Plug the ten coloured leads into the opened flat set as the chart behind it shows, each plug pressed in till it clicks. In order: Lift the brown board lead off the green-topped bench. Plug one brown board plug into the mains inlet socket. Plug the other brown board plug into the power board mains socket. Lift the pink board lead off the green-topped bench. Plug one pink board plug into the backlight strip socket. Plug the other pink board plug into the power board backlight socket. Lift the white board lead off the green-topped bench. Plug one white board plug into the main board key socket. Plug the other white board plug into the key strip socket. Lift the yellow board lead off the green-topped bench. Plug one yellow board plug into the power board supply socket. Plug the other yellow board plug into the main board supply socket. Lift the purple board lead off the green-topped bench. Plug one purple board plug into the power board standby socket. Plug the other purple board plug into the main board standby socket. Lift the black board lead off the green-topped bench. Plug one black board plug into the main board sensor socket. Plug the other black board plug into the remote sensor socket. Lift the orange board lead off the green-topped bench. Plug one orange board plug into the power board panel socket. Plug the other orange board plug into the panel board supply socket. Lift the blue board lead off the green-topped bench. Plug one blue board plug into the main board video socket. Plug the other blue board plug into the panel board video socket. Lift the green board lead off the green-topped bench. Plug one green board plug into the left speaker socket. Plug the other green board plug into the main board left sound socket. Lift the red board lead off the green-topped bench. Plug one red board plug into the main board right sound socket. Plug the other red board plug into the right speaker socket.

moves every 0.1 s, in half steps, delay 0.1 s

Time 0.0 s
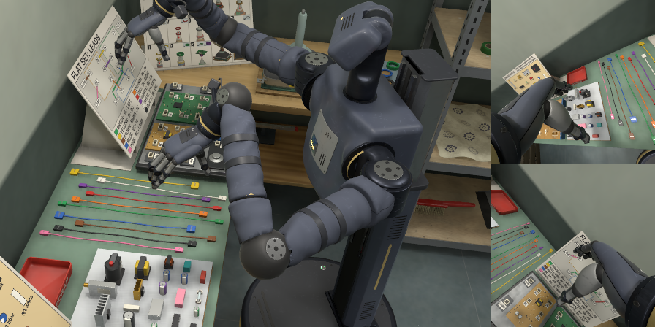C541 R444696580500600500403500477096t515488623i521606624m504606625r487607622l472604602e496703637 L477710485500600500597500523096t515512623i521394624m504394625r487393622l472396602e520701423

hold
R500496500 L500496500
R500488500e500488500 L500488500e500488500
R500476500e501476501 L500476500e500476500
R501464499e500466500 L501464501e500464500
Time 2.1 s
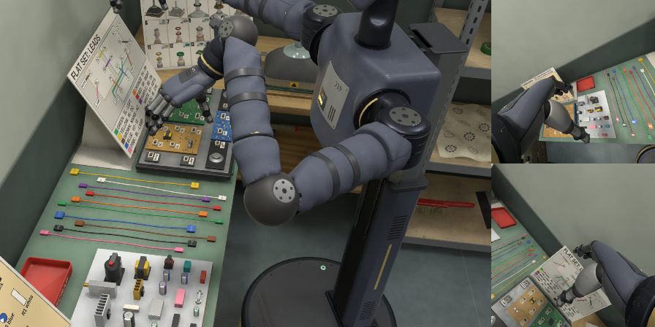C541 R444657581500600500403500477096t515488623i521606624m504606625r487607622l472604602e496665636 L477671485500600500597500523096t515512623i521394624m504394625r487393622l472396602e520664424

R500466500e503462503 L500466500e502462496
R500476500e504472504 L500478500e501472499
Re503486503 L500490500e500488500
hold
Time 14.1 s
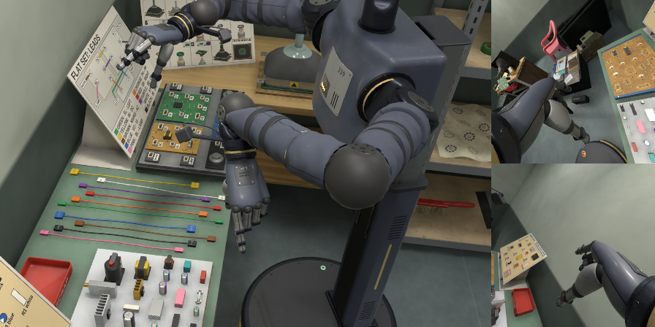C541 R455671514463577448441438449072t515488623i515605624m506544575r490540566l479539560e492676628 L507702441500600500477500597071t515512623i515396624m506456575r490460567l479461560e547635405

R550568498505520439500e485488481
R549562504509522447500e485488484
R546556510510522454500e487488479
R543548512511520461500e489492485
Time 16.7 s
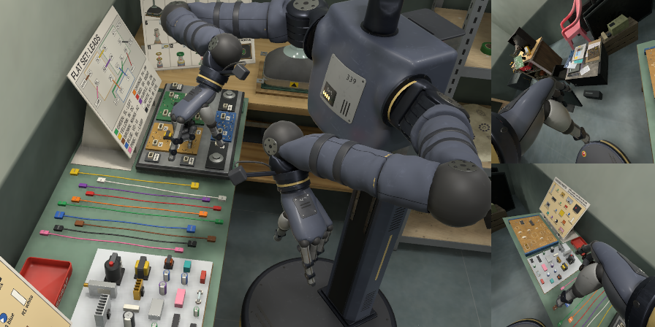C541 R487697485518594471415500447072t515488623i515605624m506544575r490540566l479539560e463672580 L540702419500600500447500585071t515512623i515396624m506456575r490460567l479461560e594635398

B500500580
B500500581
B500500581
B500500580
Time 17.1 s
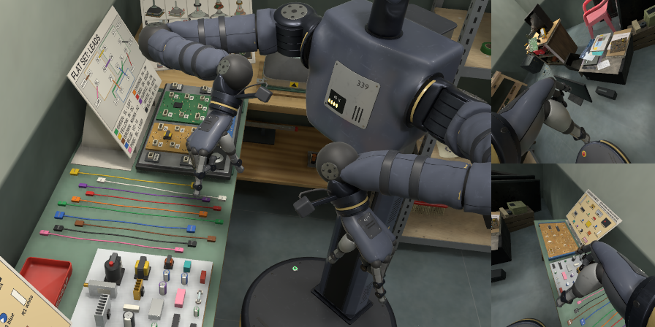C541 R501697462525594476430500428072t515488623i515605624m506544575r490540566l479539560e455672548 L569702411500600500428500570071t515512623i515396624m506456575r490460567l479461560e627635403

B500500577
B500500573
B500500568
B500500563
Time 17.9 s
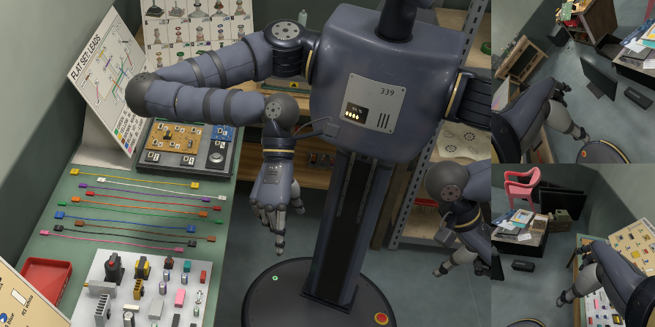C541 R535697434532594487463500407072t515488623i515605624m506544575r490540566l479539560e459672497 L618702412500600500407500537071t515512623i515396624m506456575r490460567l479461560e671635426

B500500522
B500500512
R496500501 L497498500 B497500503
B486500499
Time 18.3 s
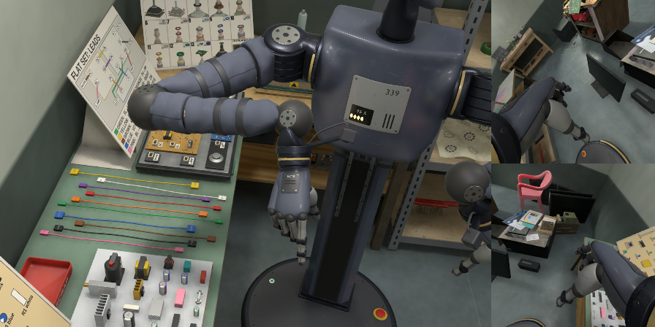C541 R541697431532594489468500405072t515488623i515605624m506544575r490540566l479539560e461672492 L624702414500600500405500532071t515512623i515396624m506456575r490460567l479461560e676635430

R498498504 B470500499
B456500499
B449500499
B449500499
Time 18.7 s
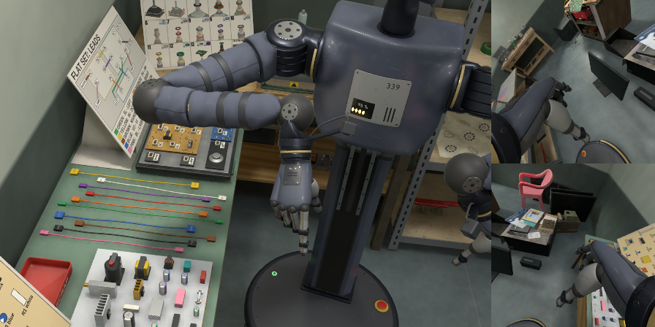C541 R544697444533594490468501405072t515488623i515605624m506544575r490540566l479539560e466672509 L628702426500600501405500532071t515512623i515396624m506456575r490460567l479461560e681635446

B455500500
B467500500
B483500500
B495500497
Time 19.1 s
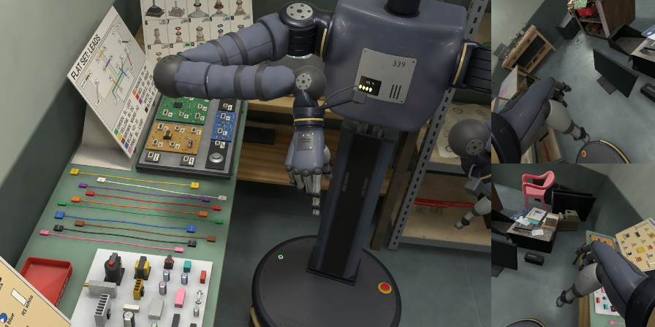C541 R550696462532594489468499405072t515488623i515605624m506544575r490540566l479539560e470672523 L634701445500600500405500532071t515512623i515396624m506456575r490460567l479461560e686635459

B500500492
B501500484
B501500475
L498498504 B500500467
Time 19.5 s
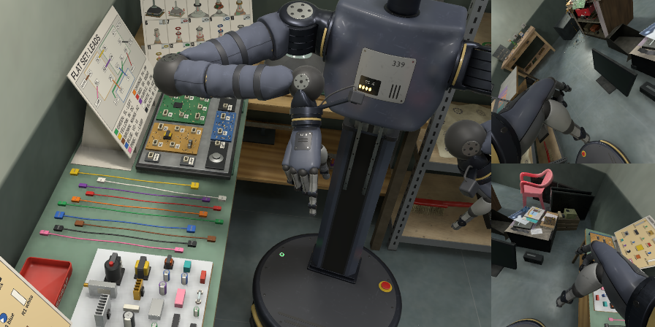C541 R547697463532594488465500406072t515488623i515605624m506544575r490540566l479539560e469672528 L630702442500600501406500535071t515512623i515396624m506456575r490460567l479461560e681635456

B500500460
R497500500 L497500500 B500500454
R497500500 B500500448
B500500442
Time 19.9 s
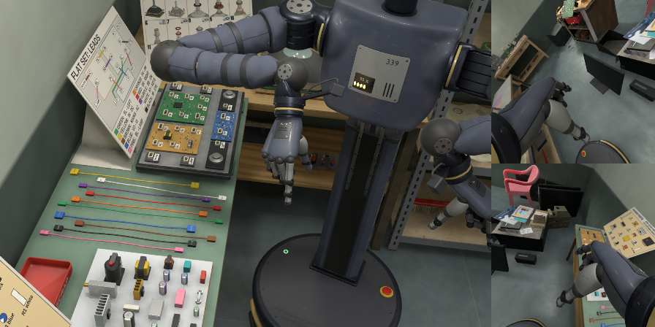C541 R535697470530594484453500411072t515488623i515605624m506544575r490540566l479539560e465671547 L614702440500600500411500546071t515512623i515396624m506456575r490460567l479461560e665635445

B500500436
B500500432
L499500501 B500500428
B500500424
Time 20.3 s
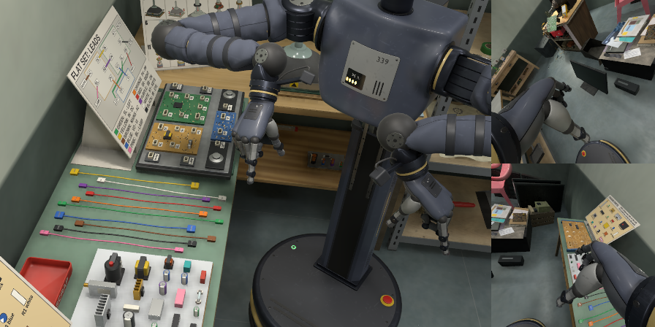C541 R518697485527594478437500422072t515488623i515605624m506544575r490540566l479539560e465671575 L590702440500600500422500563071t515512623i515396624m506456575r490460567l479461560e640635435

B500500421
R500500503 B500500419
B500500417
B500500416
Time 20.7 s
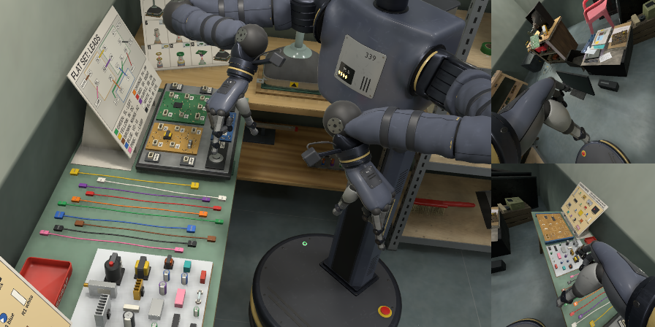C541 R501697507521594473420500440072t515488623i515605624m506544575r490540566l479539560e471672607 L560702445500600500440500580071t515512623i515396624m506456575r490460567l479461560e607635429

B500500417
B500500418
B500500419
B500500421
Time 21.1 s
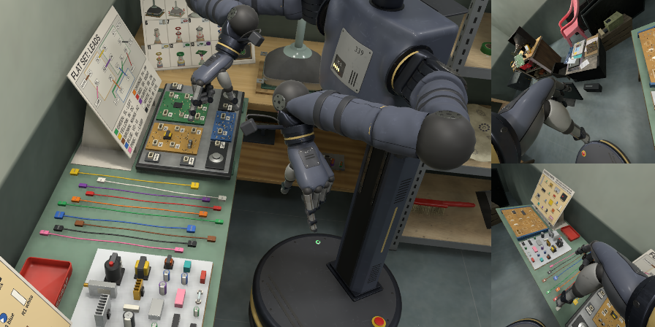C541 R490697534513594468408500461072t515488623i515605624m506544575r490540566l479539560e487672638 L532702459500600500461500592071t515512623i515396624m506456575r490460567l479461560e574635431

B500500425
B500500429
B500500433
B500500438
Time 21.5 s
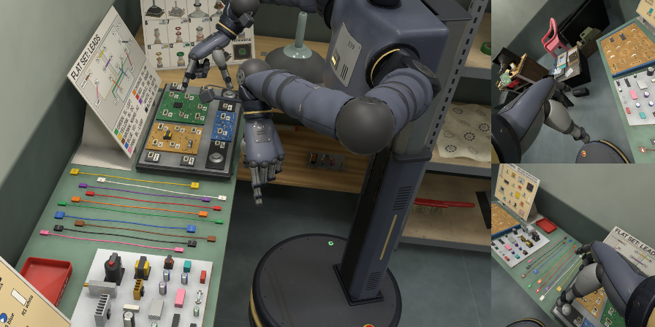C541 R487697559506594466401500483072t515488623i515605624m506544575r490540566l479539560e505672660 L511702477500600500483500599071t515512623i515396624m506456575r490460567l479461560e546635440

B500500444
B500500450
R500500497 B500500456
B500500463
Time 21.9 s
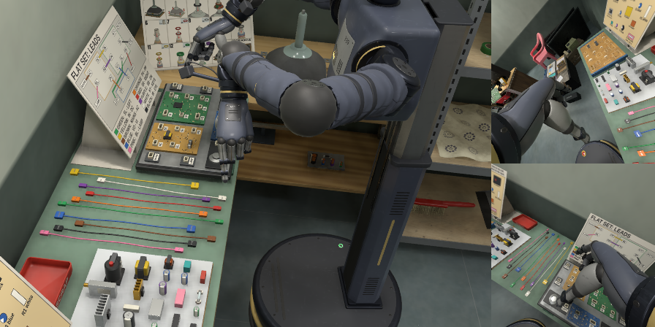C541 R488697577500594466400500500072t515488623i515605624m506544575r490540566l479539560e522672674 L498702493500600500500500600071t515512623i515396624m506456575r490460567l479461560e527635450

B500500470
L500500497 B500500478
B500500486
R500500497 L503500497 B500500494
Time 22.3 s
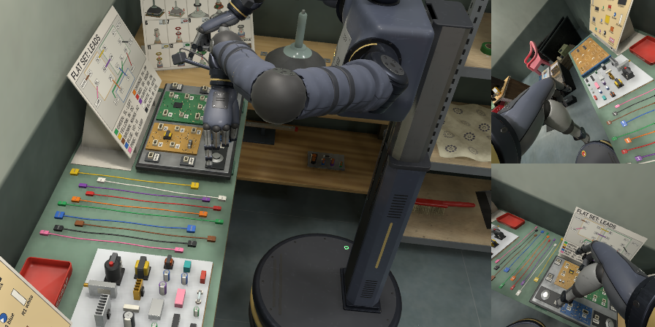C541 R489697587497594466400500508072t515488623i515605624m506544575r490540566l479539560e530672679 L492702501500600500508500600071t515512623i515396624m506456575r490460567l479461560e519635455

hold
hold
hold
hold
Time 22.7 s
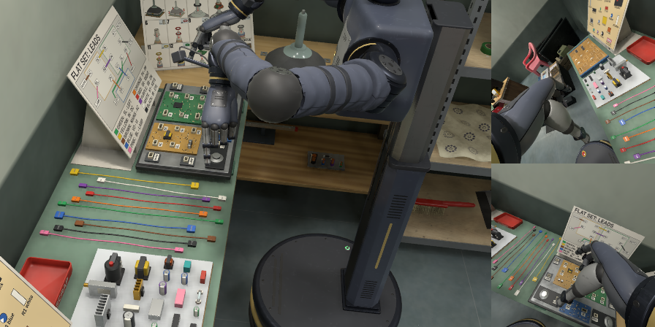C541 R489697587497594466400500509072t515488623i515605624m506544575r490540566l479539560e530672679 L492702502500600500508500600071t515512623i515396624m506456575r490460567l479461560e519635455

hold
hold
hold
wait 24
L503518500t500498501i500502501e497496505
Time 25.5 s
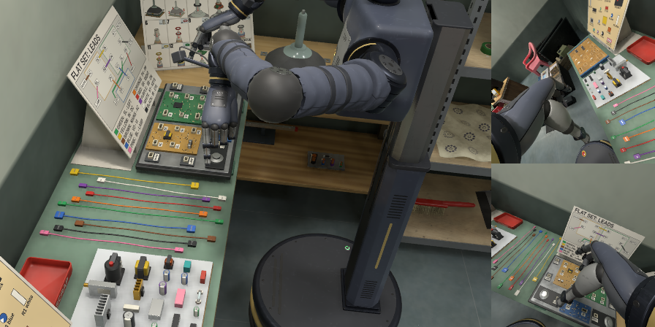C541 R489697587497594466400500508072t515488623i515605624m506544575r490540566l479539560e530672679 L492702502500600500508500600071t515512623i515396624m506456575r490460567l479461560e519635455

L503538500t500490501i500511501e494494508
L504562499t500488501i500512501e487510509
L507584499t500487501i500511496e478532512
L508604500i500510488e471548515
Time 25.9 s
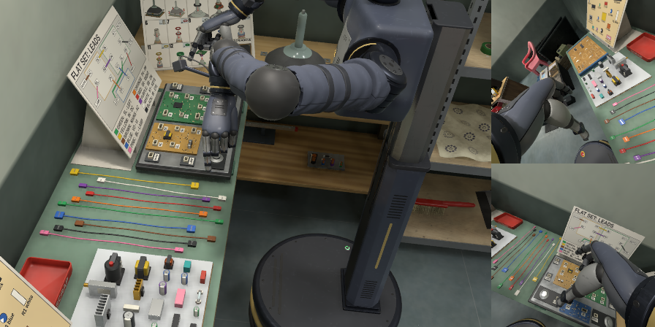C541 R489697587497594466400500508072t515488623i515605624m506544575r490540566l479539560e530672679 L493712502500600500508500600055t515503624i515408626m506456575r490460567l479461560e516637457

L510614499i501512483e471566513
L510616499500502500500t500499497i501510487
L510616499t500495493i501510494
L513616499t500490485i501510499
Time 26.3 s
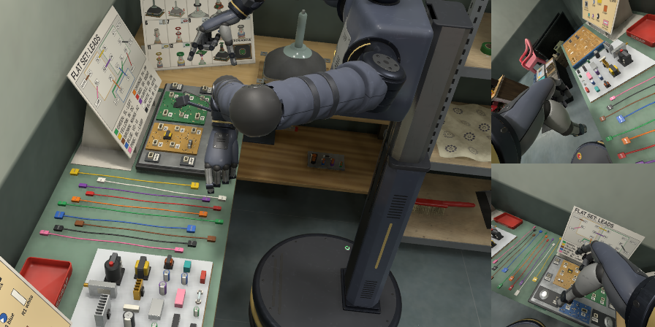C541 R489697587497594466400500508072t515488623i515605624m506544575r490540566l479539560e530671679 L495737501501600500509500600040t515495624i516424608m506456575r490460567l479461560e510652461

L514616501t500490484i500505500
L511614501t501491489i501504500e492588518
L510610499500502503500t501491495i500502500e504594507
L509590498t501490499e505574509
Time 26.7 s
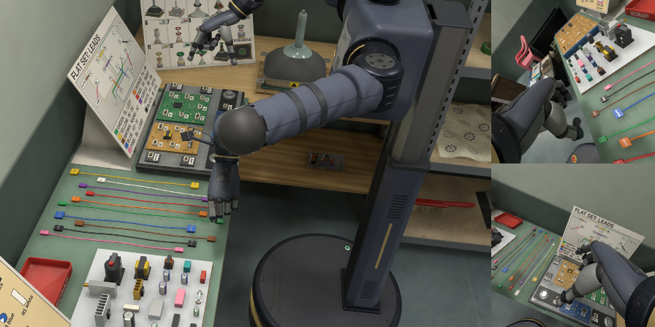C541 R489697587497594466400500508072t515488623i515605624m506544575r490540566l479539560e530672679 L497763502501600500509500600023t516482607i517432608m506456575r490460567l479461560e508671465

L504564499t500498499i501505498m500500499r500500499l500500499
L500538500t500502500i500501500m500500499
L499520501t501498500m500500501e506520500
Lm500500501
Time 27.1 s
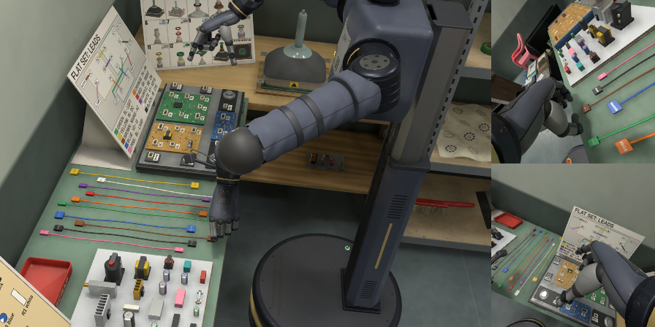C541 R489697587497594466400500508072t515488623i515605624m506544575r490540566l479539560e530672679 L498775502500600500510500599017t517478607i518434607m506456574r490460566l479461559e508678467

Ll500500501
Lt500498500
hold
hold
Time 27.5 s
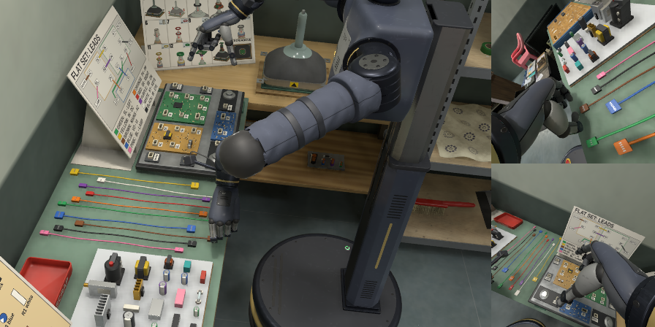C541 R489697587497594466400500508072t515488623i515605624m506544575r490540566l479539560e530672679 L498776502500600500510500599013t517473607i517433608m506457575r490460566l478461560e509679467

hold
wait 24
L501512501
L500524503501498499500
L500530503
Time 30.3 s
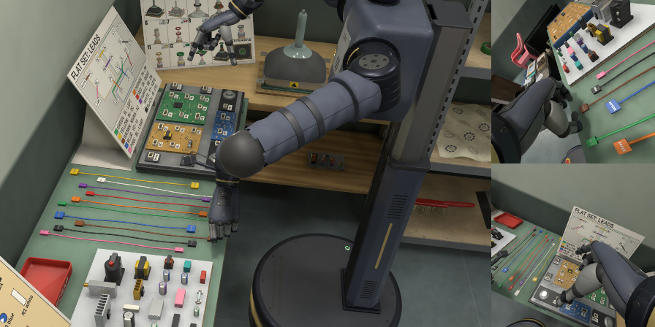C541 R489697587497594466400500508072t515488623i515605624m506544575r490540566l479539560e530672679 L498778502500600500510500600013t517473607i517433608m506457575r490460566l478461560e508680468

L499528501500500500500
L500522500
L500512500
L500506500
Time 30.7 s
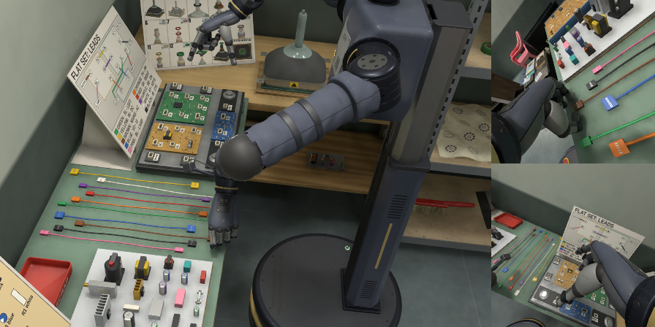C541 R489697587497594466400500508072t515488623i515605624m506544575r490540566l479539560e530672679 L498783502500600500509500600013t517473607i517433608m506457575r490460566l478461560e508683469

hold
hold
hold
R497504497t500505502i500489502 Lt500495500i501505500
R492510491t500512502i500482502
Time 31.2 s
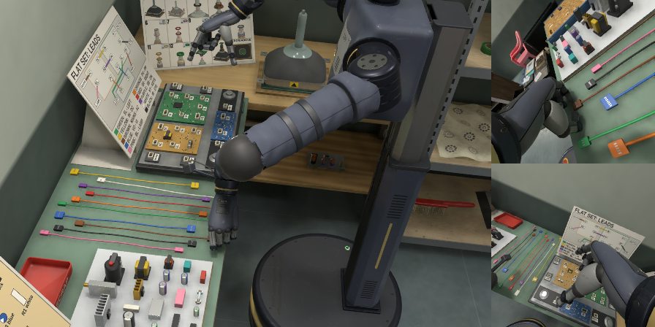C541 R489697587497594466400500508071t515488623i515605624m506544575r490540566l479539560e530672679 L498783502500600500509500600013t517473607i517434608m506457575r490460566l478461560e508683470

R488516484t500511501i500485501 Li501505500
R484520479t500511500i500489500 Li500505500
R480524475t500509500i500489500 Lt500498500i500505500
R479528473t500511500i500489500 Lt500499500i500501500
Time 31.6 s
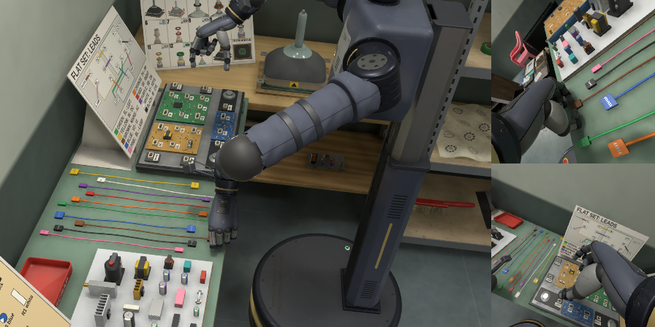C541 R486701583497594466400500508047t515502625i515585626m506544575r490540566l479539560e526675675 L498783502500600500509500600005t517468607i518440608m506457575r490460566l478461560e508683470

R479530473t500511500i500489500 Lt500500498i500502498m500500499l500500499
R477528472t500509500i500488500 L500498500t501498497i501504497m500500497r500500498l501500498
R477528472t500509500i500494500 L500490500t501496497i501506497r500500497l501500497
R477528472t500509500i500494500 L500476500m500500497r500500497
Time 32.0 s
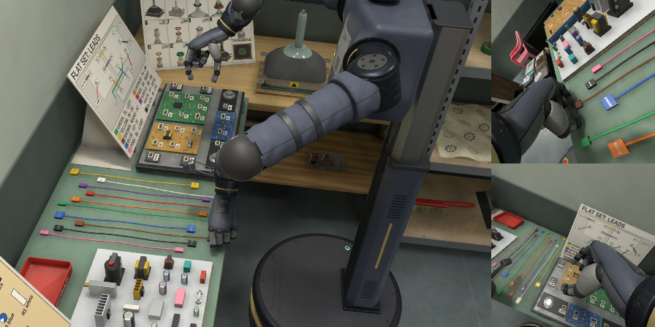C541 R481707577497594466400500508027t515515625i515570626m506543574r490540566l479539560e523679669 L498783502500600500509500600004t518468606i518441607m506457573r490460565l479461558e508683469

R479528473500502500500t500510500 L503452500t500495498i501507497m500500497r500500497l501500497
R479528473t500502499i500494499l500500499 L503426500501500504500m500500497r500500497
R477528472t500506499i501492498m500500498r500501498l500501498 L504402499501500507500m500500497r500500497l501499498
R477526472t500502500i500499500m500500499r500501500l500501500e487510474 L507384499501500510500m500500497r500500497l500500498
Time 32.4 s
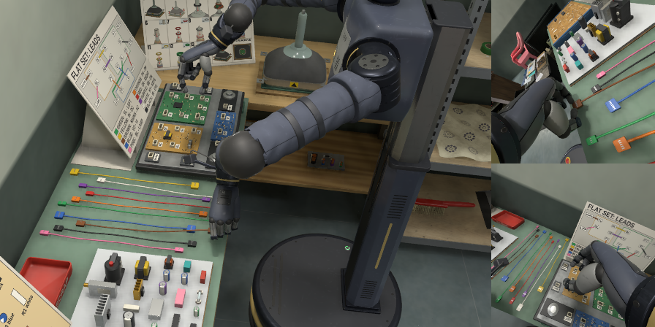C541 R476714571497594466400501509016t515523624i515565625m506543574r490540566l479539559e520682663 L498770502498600501510499600003t518467606i518441608m506456569r490460561l479461555e510674464

R479528473t500506499i500498499r500500499l501500500e487508474 L506376500499500511500
R479528473t500501500i499504501m500500501r500500501l500499501 L506376500499500511500m500500497r500499497l500500498
R479528473 L506376500501500510500
R477528472 L506376500501500510500e521434473
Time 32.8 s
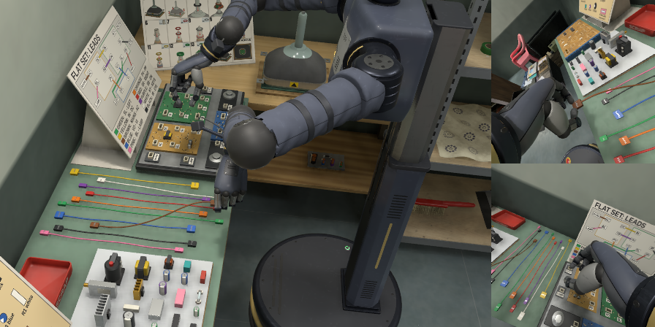C541 R471720565497594466400501509011t515528624i515564625m506543574r490540566l479539559e517685657 L499743502490599501510500600003t518467606i518441608m506456565r490459558l479461553e514660456

R477528472 L506376500501500510500m500499498r499499499l500499499e518416490
R477528475 L503376503499500511500e517400495
R479528473 L494380511499500511500e518394508
R480528475 L483386520499500511500r500498499l500499499e517396519
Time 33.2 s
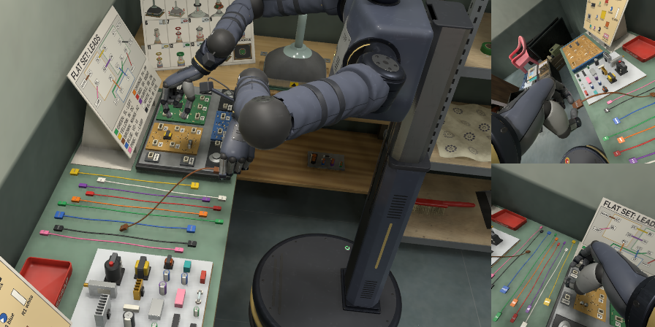C541 R466726559497594466400501509013t515527624i515566626m506543574r490540566l479539560e515688650 L499716502481598502510500599004t518467606i518441608m506455563r490458557l478460552e518640454

R483522481 L470392532501500513500e515398532
R487514485 L458396543501498513500e510406544
R493508490 L451398550501498513500e513410550
R497504497 L446400554502500514500e514420552
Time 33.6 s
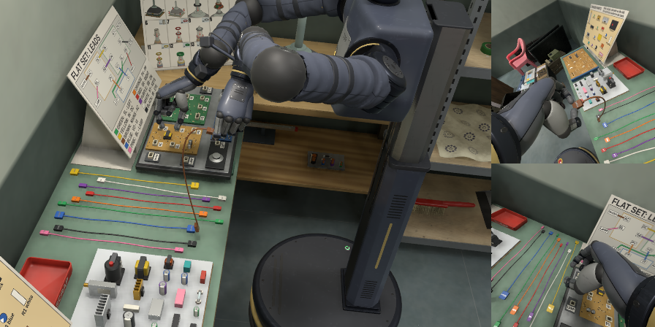C541 R463730554497594466400501509013t515527624i515566626m506543574r490540566l479539560e514689646 L492693510472596502509500600004t518467606i518441608m506455563r490457556l478459551e521619463

L445402552502502514500e521424554
R500500500 L448406550502500514500e518438551
R500500500500502500500 L458420540501500513500e511460539
L469438531501500510500e511468533
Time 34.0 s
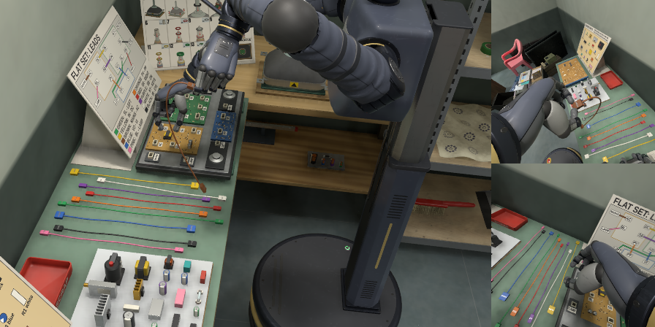C541 R463731554497594466400500509013t515527624i515566626m506543574r490540566l479539560e514689646 L480672521462592504509500600004t518467606i518441608m506455563r490457556l478459551e524606473

L478460520501500507500e514470528
L487476512e512478519
L494488505500500503500e508488509
hold
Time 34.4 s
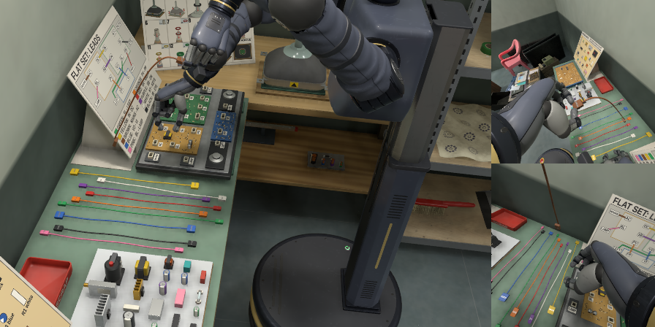C541 R462731554497594466400500510013t515527624i515566626m506543574r490540566l479539560e514689646 L476664525459591504509500600004t518467606i518441608m506455563r490457556l478459551e527601478

L500500500
hold
Lt499496498i502508496l500499500
hold
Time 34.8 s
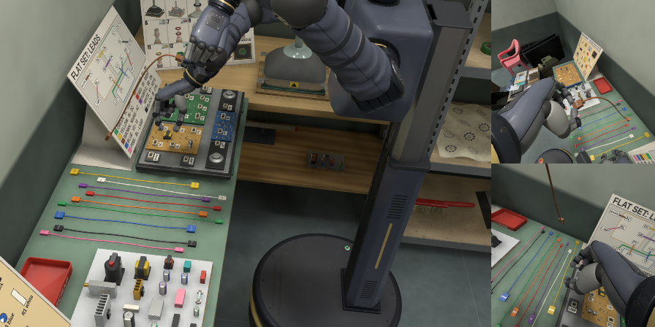C541 R462731554497594466400500510013t515527624i515566626m506543574r490540566l479539560e514689646 L476664525458591504509500600004t518467606i518441608m506455563r490457556l478459551e527601478

hold
hold
hold
hold
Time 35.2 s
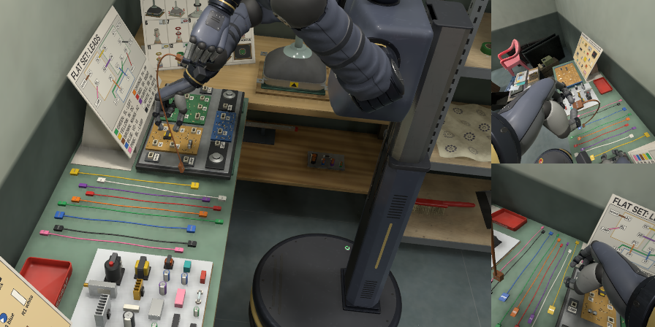C541 R462731554497594466400500510013t515527624i515566626m506543574r490540566l479539560e514689646 L476664525458591504509500600004t517467606i519441608m506455563r490457556l478458551e527601478

hold
hold
hold
hold
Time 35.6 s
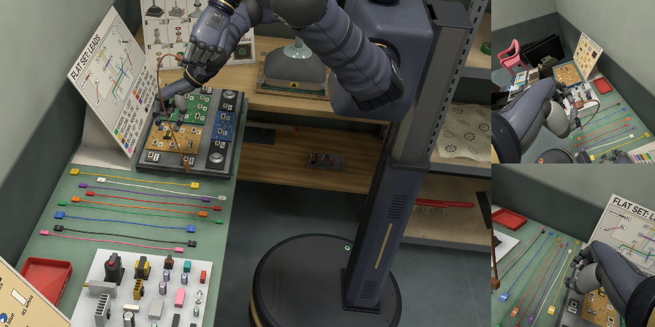C541 R462731554497594466400500510013t515527624i515566626m506543574r490540566l479539560e514689646 L476664525458591504509500600004t517467606i519441608m506455563r490457556l478458551e527601478

hold
hold
hold
hold
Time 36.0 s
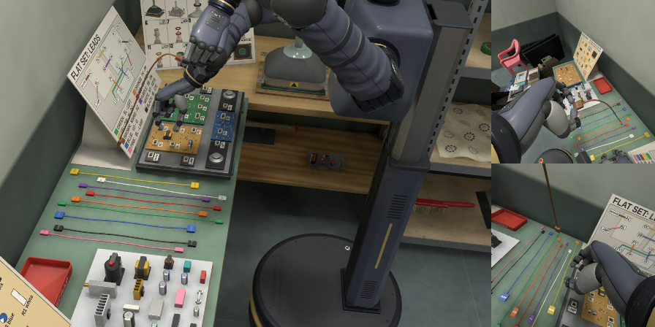C541 R462731554497594466400500510013t515527624i515566626m506543574r490540566l479539560e514689646 L476664525458591504509500600004t517467606i519441608m506455563r490457556l478458551e527601478

hold
hold
hold
hold
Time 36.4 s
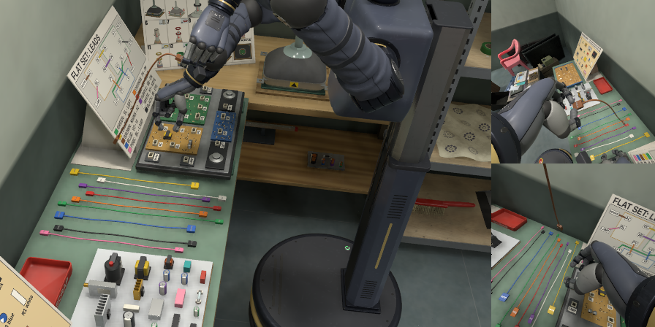C541 R462731554497594466400500510013t515527624i515566626m506543574r490540566l479539560e514689646 L476664525458591504509500600004t517467606i519441608m506455563r490457556l478458551e527601478

hold
hold
hold
hold
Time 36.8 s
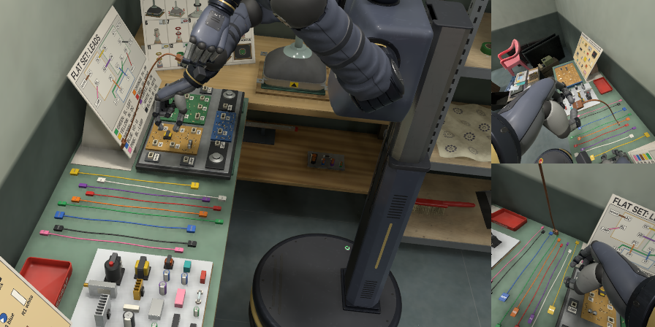C541 R462731554497594466400500510013t515527624i515566626m506543574r490540566l479539560e514689646 L476664525458591504509500600004t517467606i519441608m506455563r490457556l478458551e527601478

hold
hold
hold
hold
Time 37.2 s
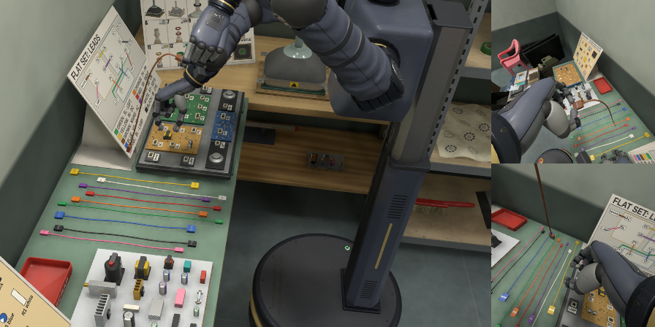C541 R462731554497594466400500510013t515527624i515566626m506543574r490540566l479539560e514689646 L476664525458591504509500600004t517467606i519441608m506455563r490457556l478458551e527601478

hold
hold
hold
hold
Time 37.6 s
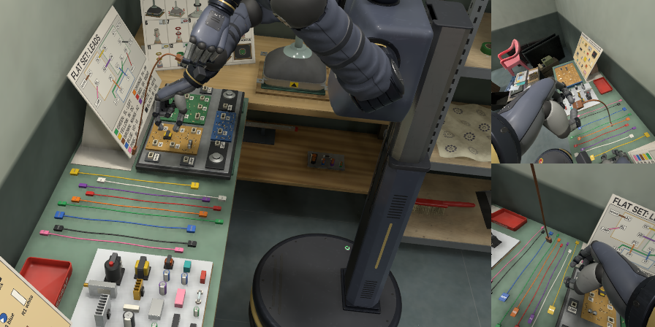C541 R462731554497594466400500510013t515527624i515566626m506543574r490540566l479539560e514689646 L476664525458591504509500600004t517467606i519441608m506455563r490457556l478458551e527601478

hold
hold
hold
Lt501496498
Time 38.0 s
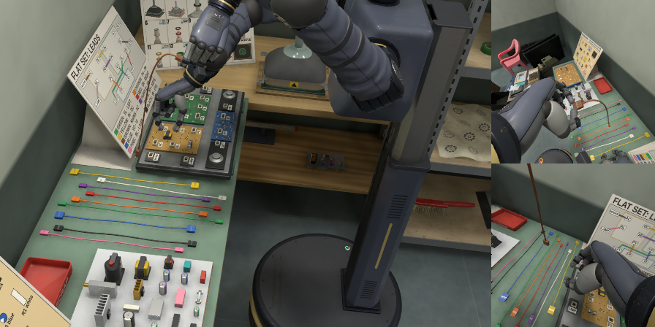C541 R462731554497594466400500510013t515527624i515566626m506543574r490540566l479539560e514689646 L476664525458591504509500600004t517467606i519441608m506455563r490457556l478458551e527601478

hold
hold
hold
hold
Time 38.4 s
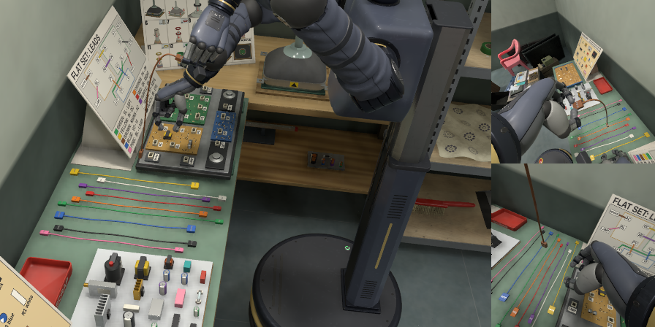C541 R462731554497594466400500510013t515527624i515566626m506543574r490540566l479539560e514689646 L476664525458591504509500600004t518467607i519441608m506455563r490457556l478458551e527601478

hold
hold
hold
hold
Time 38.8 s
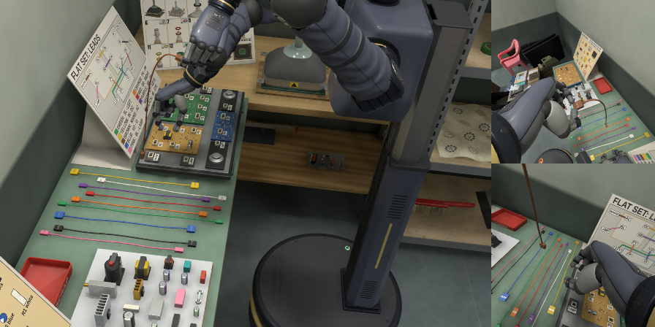C541 R462731554497594466400500510013t515527624i515566626m506543574r490540566l479539560e514689646 L476664525458591504509500600004t518467607i519441608m506455563r490457556l478458551e527601478

hold
hold
hold
hold
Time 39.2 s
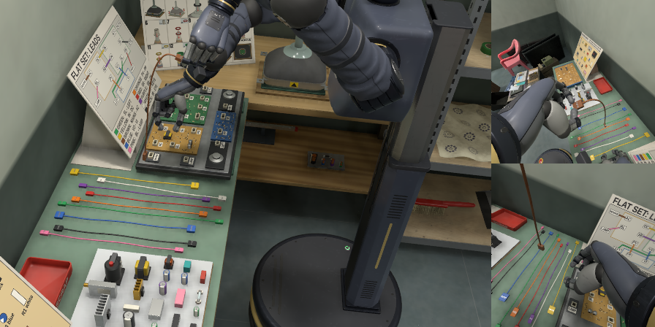C541 R462731554497594466400500510013t515527624i515566626m506543574r490540566l479539560e514689646 L476664525458591504509500600004t518467607i519441608m506455563r490457556l478458551e527601478

hold
hold
hold
hold
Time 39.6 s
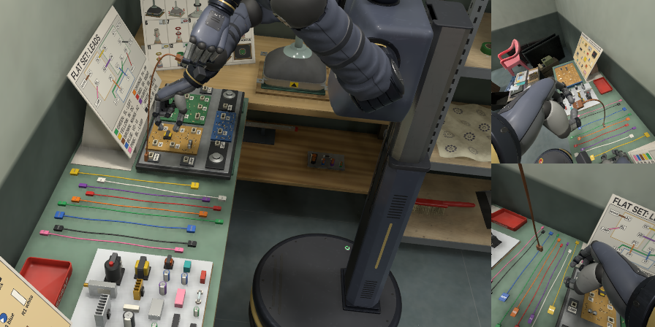C541 R462731554497594466400500510013t515527624i515566626m506543574r490540566l479539560e514689646 L476664525458591504509500600004t518467607i519441608m506455563r490457556l478458551e527601478

hold
hold
hold
hold
